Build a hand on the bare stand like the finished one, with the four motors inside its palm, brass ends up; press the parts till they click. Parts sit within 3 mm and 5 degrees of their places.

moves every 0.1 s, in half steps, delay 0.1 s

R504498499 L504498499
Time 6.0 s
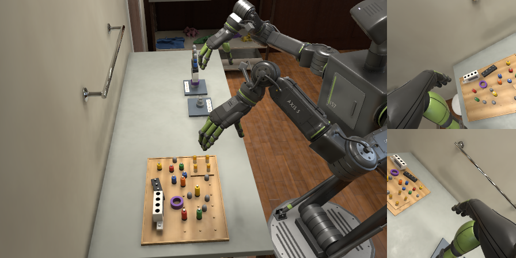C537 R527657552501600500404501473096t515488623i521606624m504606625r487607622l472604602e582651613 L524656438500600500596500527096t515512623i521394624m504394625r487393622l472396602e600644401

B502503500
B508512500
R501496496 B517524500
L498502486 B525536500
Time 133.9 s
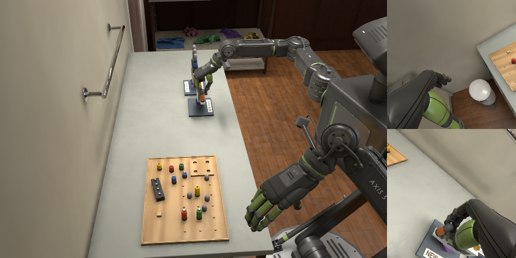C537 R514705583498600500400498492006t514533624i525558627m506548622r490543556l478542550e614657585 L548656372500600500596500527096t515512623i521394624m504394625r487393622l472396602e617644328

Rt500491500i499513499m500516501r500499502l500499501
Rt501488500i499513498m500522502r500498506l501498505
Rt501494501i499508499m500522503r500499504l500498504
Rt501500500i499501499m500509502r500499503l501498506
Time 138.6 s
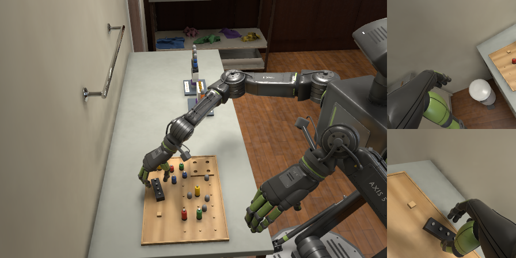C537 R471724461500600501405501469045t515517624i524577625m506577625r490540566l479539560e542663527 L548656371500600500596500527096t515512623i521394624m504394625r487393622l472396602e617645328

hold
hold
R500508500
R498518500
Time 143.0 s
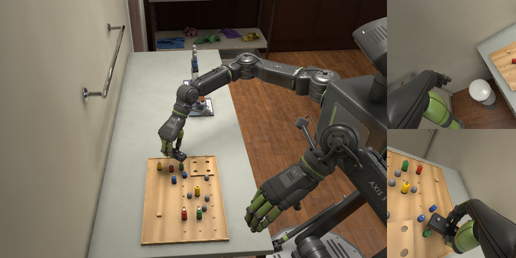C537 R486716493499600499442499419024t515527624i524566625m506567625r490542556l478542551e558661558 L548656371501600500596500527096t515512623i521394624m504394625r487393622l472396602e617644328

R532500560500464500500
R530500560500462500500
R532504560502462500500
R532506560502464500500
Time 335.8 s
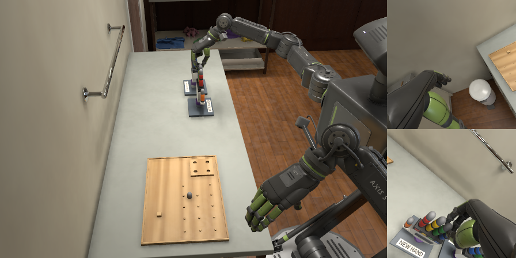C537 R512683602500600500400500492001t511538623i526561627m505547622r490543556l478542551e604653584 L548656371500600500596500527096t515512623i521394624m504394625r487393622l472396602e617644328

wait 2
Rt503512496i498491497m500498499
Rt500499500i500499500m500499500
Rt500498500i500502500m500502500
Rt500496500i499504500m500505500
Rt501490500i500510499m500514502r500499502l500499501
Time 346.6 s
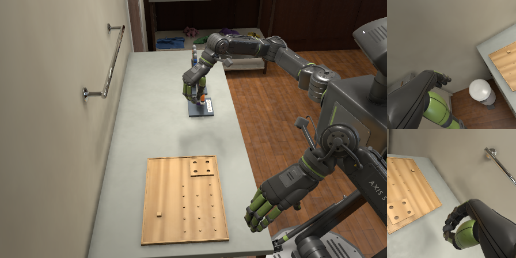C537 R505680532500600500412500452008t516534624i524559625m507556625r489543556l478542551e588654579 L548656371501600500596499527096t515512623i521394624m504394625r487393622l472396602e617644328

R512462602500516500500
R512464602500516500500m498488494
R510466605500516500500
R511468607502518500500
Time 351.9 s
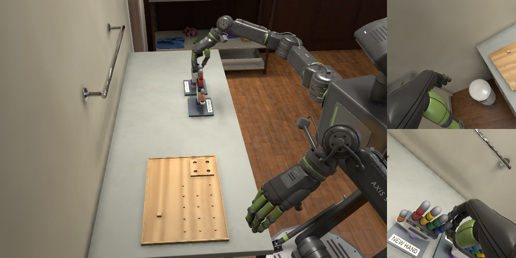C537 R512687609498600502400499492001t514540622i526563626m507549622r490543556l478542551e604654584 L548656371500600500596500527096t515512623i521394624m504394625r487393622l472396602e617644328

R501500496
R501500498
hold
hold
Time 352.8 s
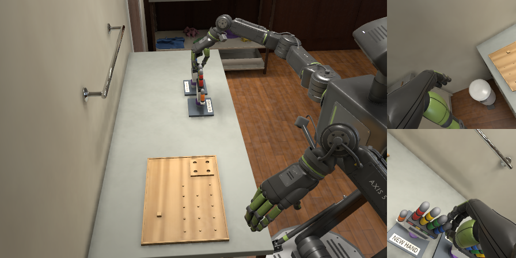C537 R512686609500600502400500492001t514539623i526563626m506549622r490543556l478542551e604654584 L548656372500600500596500527096t515512623i521394624m504394625r487393622l472396602e617644328

Rt503514495i497488496
Rt503512496i498490497
Rt501504499i500496499m500499500
Rt500499500i500501500m500501500
Rt500497500i500503500m500503500
Rt500495500i500505500m500506500
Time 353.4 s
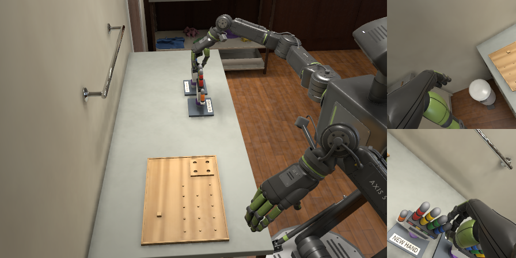C537 R512686608500600502400500492004t513537623i525565626m505549622r490543556l478542551e604654584 L548656372500600500596500527096t515512623i521394624m504394625r487393622l472396602e617644328

Rt501488500i499509499m501519502r500498504l500498504
Rt501489501i499505499m501523503r500499503l500499503
Rt501492501i499501499m501521502r500498507l501498506
R502498500t501497501i499497500m500506501r500500504l501500503
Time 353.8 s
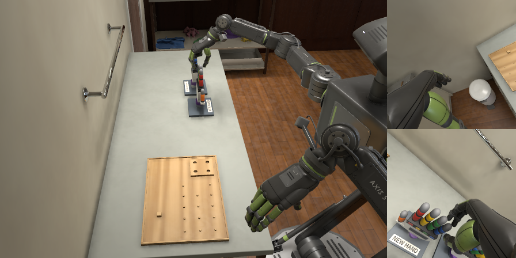C537 R512686608500600502400500492028t514527624i524572625m506569624r490542559l478540554e604654584 L548656371500600500596500527096t515512623i521394624m504394625r487393622l472396602e617644328

Rm500498501r500500504l500500503
Rm500495501r500500502l500500502
Rr500500502
hold
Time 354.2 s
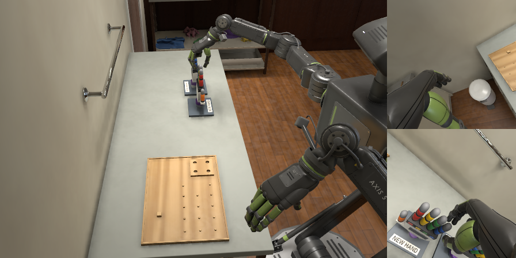C537 R512686608500600502400500492029t515525624i524569625m506570625r490541564l478540558e603654584 L548656371500600500596500527096t515512623i521394624m504394625r487393622l472396602e617644328

Rr500500502l501500501
Rr500499501
R501496498t500494500i500506500m500506500r500499501
R502484500t500487500i500513500m500513500r500499501l500499501
R501470498
R506452492
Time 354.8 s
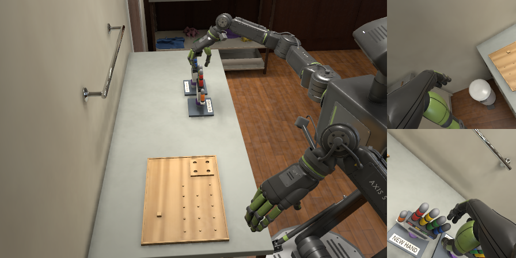C537 R512684609500600502400500492045t515517625i524577626m506577626r490540566l479539559e603653584 L548656372500600500596500527096t515512623i521394624m504394625r487393622l472396602e617644328

R516442483
R538442463
R558450446e556508508
R571464432e570510509
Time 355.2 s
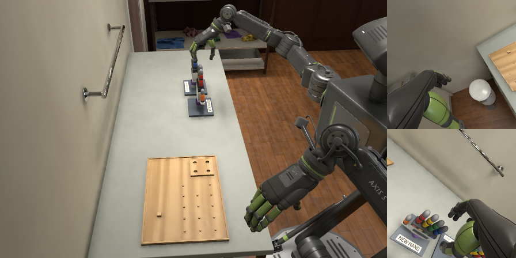C537 R517673603500600502400500492055t515512624i524582625m506582625r490540566l478539560e605653584 L548656371501600500596499527096t515512623i521394624m504394625r487393622l472396602e617644328

R576478427e576510505
R574490427e576512497
R568498433e563514496
R551506448
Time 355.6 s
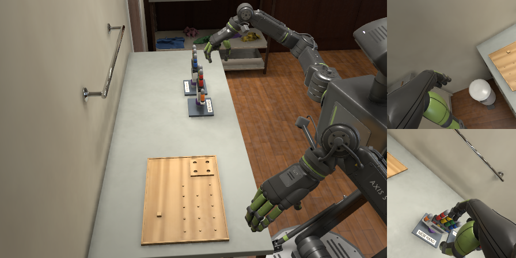C537 R533669589499600503400500492055t515512624i524582625m506582625r490540566l478539560e621656585 L548656371500600500596500527096t515512623i521394624m504394625r487393622l472396602e617644328

R534510462
R517508479
hold
hold
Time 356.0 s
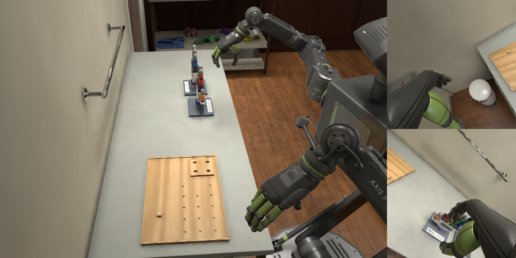C537 R539671582500600502400500492055t515512624i524582625m506582625r490540566l478539560e629657584 L548656372500600500596500527096t515512623i521394624m504394625r487393622l472396602e617644328

R500498498
hold
hold
hold
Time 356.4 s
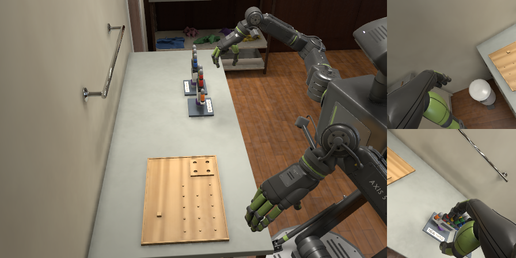C537 R539671582500600502400500492055t515512624i524582625m506582625r490540566l478539560e629657584 L548656372500600500596500527096t515512623i521394624m504394625r487393622l472396602e617644328

hold
hold
hold
hold
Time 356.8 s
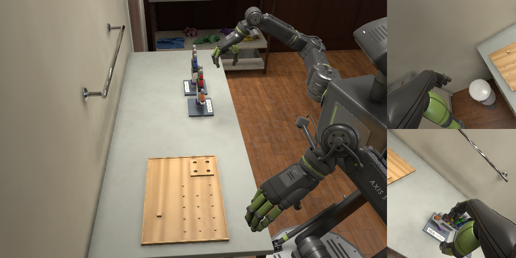C537 R539671582500600502400500492055t515512624i524582625m506582625r490540566l478539560e629657584 L548656372500600500596500527096t515512623i521394624m504394625r487393622l472396602e617644328

done
